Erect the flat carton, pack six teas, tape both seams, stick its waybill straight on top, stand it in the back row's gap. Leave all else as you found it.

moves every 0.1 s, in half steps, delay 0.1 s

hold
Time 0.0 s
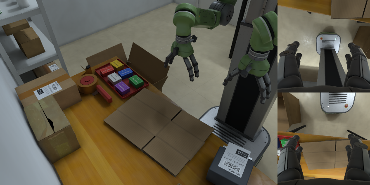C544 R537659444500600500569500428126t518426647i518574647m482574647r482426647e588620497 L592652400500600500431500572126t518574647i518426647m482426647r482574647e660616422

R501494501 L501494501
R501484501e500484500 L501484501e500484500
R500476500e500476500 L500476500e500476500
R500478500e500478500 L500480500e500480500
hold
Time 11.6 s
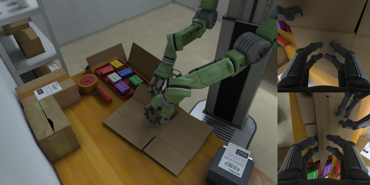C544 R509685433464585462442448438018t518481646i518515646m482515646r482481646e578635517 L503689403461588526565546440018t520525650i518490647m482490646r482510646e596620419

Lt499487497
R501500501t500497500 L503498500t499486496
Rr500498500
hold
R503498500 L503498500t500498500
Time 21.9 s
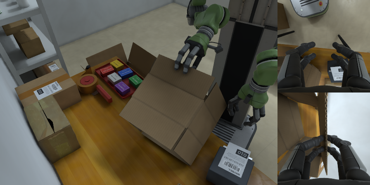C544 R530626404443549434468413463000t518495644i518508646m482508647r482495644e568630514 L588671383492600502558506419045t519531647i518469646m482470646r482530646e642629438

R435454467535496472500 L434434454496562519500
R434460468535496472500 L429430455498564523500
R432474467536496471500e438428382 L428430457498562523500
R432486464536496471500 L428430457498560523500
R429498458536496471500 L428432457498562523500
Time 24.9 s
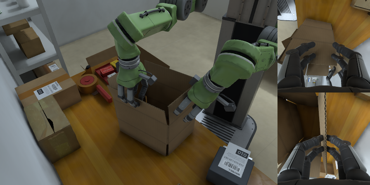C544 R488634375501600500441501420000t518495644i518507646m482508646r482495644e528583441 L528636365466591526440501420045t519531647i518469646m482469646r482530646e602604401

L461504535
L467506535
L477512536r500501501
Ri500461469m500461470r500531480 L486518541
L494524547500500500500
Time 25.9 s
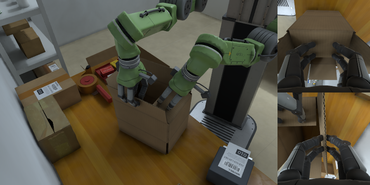C544 R488634376501600500441501419000t518494644i518507646m482508647r482495644e528583441 L519643384466591524441499419044t519532647i518471646m482469646r482532647e600611411

Rt500510495i500480489m500480489r500515493 L520530499485500475500
Rt500499500i500499500m500499500r500501500 L522532491484500474500t500497499i500496501r500500499
R500496500i500501500m500501500r500499500 L521528489487500479500i500495502
Rt500498500i500501500m500501500r500498500 Lt500498500
Rt500498500i500501499m500501499r500498500 L511518497500500494500i500494503
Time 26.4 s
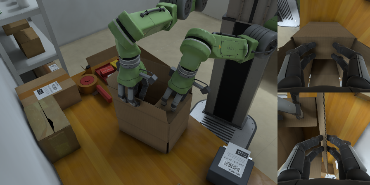C544 R488634376501600500441500420000t518492645i518509647m482510648r482494645e528582440 L522647384481597512441499419042t518530646i518472645m482469646r482530646e597609414

R501496501t500497500i500502499m500502499r500497500
Rt500489501i500511499m500511499r500489501 Li500493503
R501496501t500484501i500516499m500515499r500483501 Li500493503
R501474501t500480501i500519500m500518500r500479501
R501440501t500480501i500520500m500519500r500479501 Lt501501500i500492503
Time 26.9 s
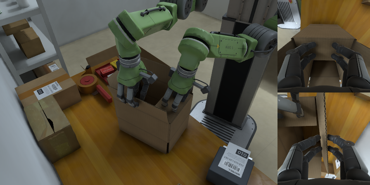C544 R488633376500600500440500420019t518482646i518517646m482518646r482484646e528582440 L523647383484598511441499419041t518529646i518472645m482469646r482530646e597609414

R495440506499486499500t500481501i500519501m500519501r500480501e491472497 Le504508498
R485470513499462499500t500481500i500520500m500519500r500480500 Lt501502500i500491503
R475494518497444497500t500482500i500519500m500519500r500480500 Lt501502501
R471498519496438496500t500482500i500519500m500519500r500480500
R471500522496438496500t500483500i500519500m500519500r500481500 Lt500502501i500489504
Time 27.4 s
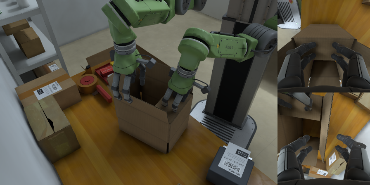C544 R485624378501600499461499408078t518452647i518546647m482546647r482454647e526578441 L523647383484598512441500419042t519530646i518472646m482469646r482530646e597608414

R472500523494438497500t500484501i500519500m500519500r500481500
R472500521494438497500t500486500i500517500m500516500r500484500 Li500489504
R474500519494440497500 Li500488503
R474498519493440499500t500495499m500504499 Li500488503
R474498519493438499500r500499500 Li500488503
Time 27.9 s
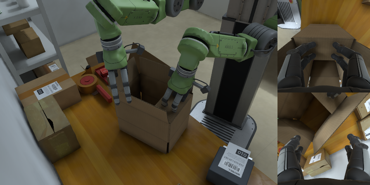C544 R477624383506600496516495401126t518428647i518574647m482573647r482427647e520581444 L523647383484598512441500419044t519531647i518471647m482469646r482530646e596608414

R474498522492438500500 Lt499501500i500488503
R474498522492438500500m500501500
R475500521492438500500
R474498519492440500500 Li500488502
R481498515493456502500
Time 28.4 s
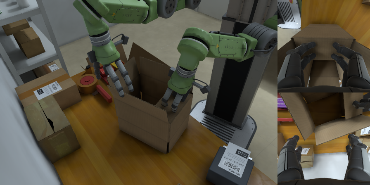C544 R470624389510599493567488426126t518426646i518574647m482574646r482426647e515583447 L523647383484598512441500419045t518531647i518470647m482469646r482530646e596608414

R493500507
R501498501500496500500
Li500489503
R504498498
Lt501500500
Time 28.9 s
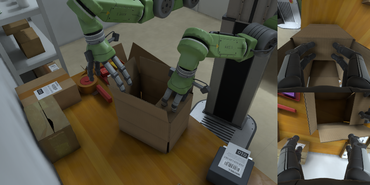C544 R467624390512599492580486441126t518426646i518574647m482574647r482426647e512583448 L523647383484598512441500419046t518531647i518469646m482469646r482530646e596608414

R503500494500496500500
R500502489500490500500
R505522486500490500500
R512548487
R521564489 Li500491502
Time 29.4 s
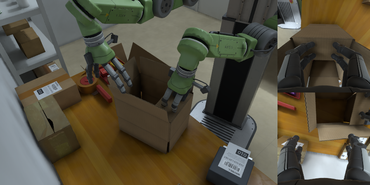C544 R467625388512599492583486446126t518426646i518574647m482574647r482426647e512582446 L523647384484598512441500419047t519531647i518468647m482469646r482530646e596608414

R525558491 Lt499500500
R536534488
R552500480499500499500
R560484477497500497500 Li500492503
R560490480496500493500 Li500493503
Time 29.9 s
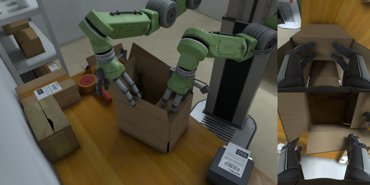C544 R474636385512599492583485446126t518426646i518574647m482574647r482426647e517592446 L523647383484598512441500419047t518531647i518468647m482469646r482530646e596608414

R549500486494500492500
R535504489494500489500
R525510491495500490500 Li500494502
R522516491
R520522491502500504500 Li500495502
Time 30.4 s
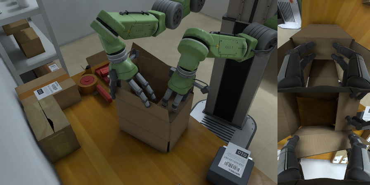C544 R486636380519597488581477447126t518426646i518574647m482574647r482426647e521594446 L523647383484598512441501419047t518531647i518467647m482469646r482530646e596608414

R520526491506500511500
R518532492512498517500 Li500496502
R514534494513498521500 Li500497502
R511534494513500521500
R510532495510500518500 Li500497502
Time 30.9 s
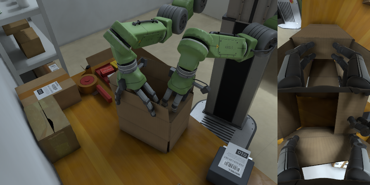C544 R490643378509599494583489446126t518426646i518574647m482574647r482426647e527599444 L523647384484598512441501419047t518531647i518467647m482469646r482530646e596608414

R507526496507500513500 L511500497i500498502
R504522498m500500499 L522472491
R503512500i500499500 L529434492502500507500i500498501
R504508504 L530396501502498513500i500502499
Ri500498500 L534390516505494521500i500504498
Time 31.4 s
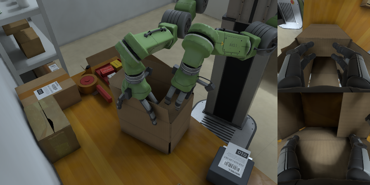C544 R490649377501600500584499445126t518426646i518576646m482573646r482426647e530602442 L526641382483598513441500419049t518531647i518465649m482469646r482530646e599605413

R506502505500500503500m500501500 L535400533508492529500
L528432532508492527500
Ri500497501 L513466515
Rm500500501 L503492503
hold
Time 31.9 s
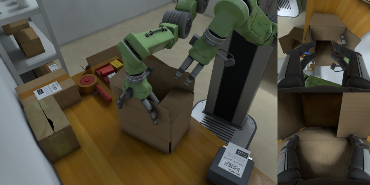C544 R491649377500600500584500445126t518426646i518575646m482575646r482426647e530602442 L532620388463592515446492416045t518531647i518470647m482469646r482530646e609602417

Rm500499501
Ri500496502
hold
Ri500495502m500499500 L504500501
Ri500495502
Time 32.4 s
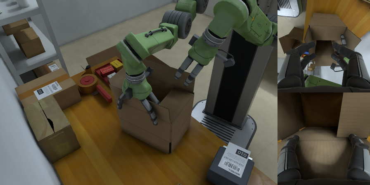C544 R491649377501600500584499445126t518426646i518575646m482574647r482426647e530602442 L532620387464592516446493416045t518531647i518470647m482469646r482530646e609601417

hold
hold
L500510494498500493500
Ri500494503 L497526489495500485500
L488560489495502479500
L480592492495502479500
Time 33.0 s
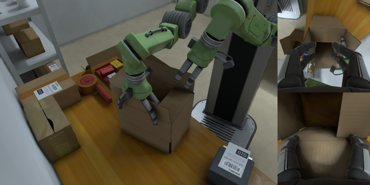C544 R491649377501600500584499445126t518426646i518575646m482573647r482426647e530602442 L532622386467593515446495416045t518531647i518470647m482469646r482530646e607600416

L477606498495500482500
Ri500494502m500501499 L479598502495500487500
L487574505
R502496504 L495548506
R502464504 L499522504499500501500
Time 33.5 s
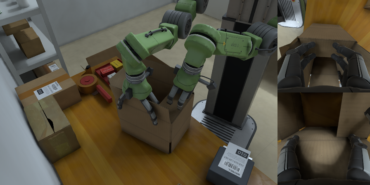C544 R491650377501600500584499445126t518426646i518575647m482574646r482426647e530602442 L527647385483598512445501417045t518531647i518470647m482469646r482530646e601609416

R500426503
R490404505499500499500i500502499 Lt501500500
R479404511i500504498
R462406522497500494500
R447414533494500492500i500503499m500500501 Li500500502
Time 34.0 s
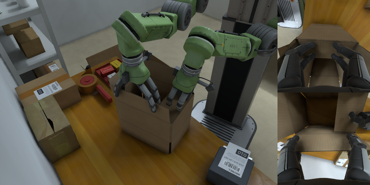C544 R489632379501600499584499445126t518426646i518571648m482574646r482426647e528592441 L526647385483598511445500417045t518531646i518470646m482469646r482530646e600609416

R432442543494500489500
R425476548493500487500 Lt500498500i500503501m500504500r500496500
R435510540494500489500m500499500e457474528 Lt500494499i500508499m500509498r500491498e504512501
R454528528496500493500 Lt500491498i500511498m500512497r500488497
R476522513497500497500 Lt500492499i500510499m500508498r500492498
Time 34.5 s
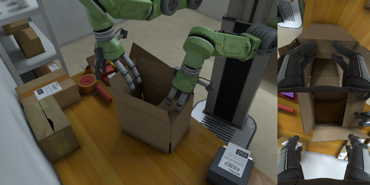C544 R473621388510599494583488445126t518426646i518574647m482574647r482426647e517579447 L526647385483598511444500417045t519531646i518470646m482472646r482527646e600609416

Lt500496500i500505500m500501500r500499500
Lt500499501i500499502m500496502r500504502
Lt500501501i500497502m500495502r500506502
L506516503t500501501i500496502m500495501r500505501
Lt500502501i500495502r500504501
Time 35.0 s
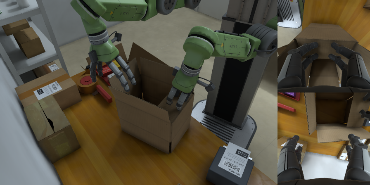C544 R470624390512599492583486446126t518426646i518574647m482574647r482426647e515580449 L526648385482598510445499417033t519527645i518478645m482477646r482523645e600610416

R500500497 Li500494502m500496501r500504501
R498498490
R501514487 Lt500503501m500498500
R508544488 Li500493502
R518564498 Lm500499500r500501500
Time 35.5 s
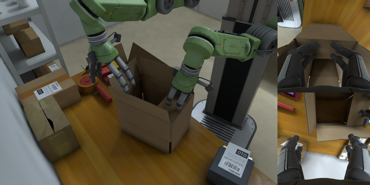C544 R469624388512599492583486446126t518426646i518574647m482574646r482426647e514580448 L526648385482598510445499417033t519527645i518477645m482472647r482528647e600610416

R531562510
R544538509
R555506488499500499500
R556490470497500494500
R553494467497500492500
